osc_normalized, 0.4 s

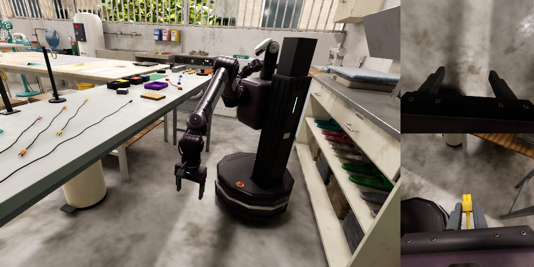R 432 -24 706, 11 63 -77, 98 -18 0, 19. L -271 630 523, 0 0 -100, 79 61 0, 84. Camera -799 895 1051, 79 -44 -43, -46 -88 6

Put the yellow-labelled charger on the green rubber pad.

[0.000, -0.003, 0.234, 0.000, 0.000, 0.000, 1.00, 0.005, 0.002, 0.231, 0.000, 0.000, 0.000, -0.52]
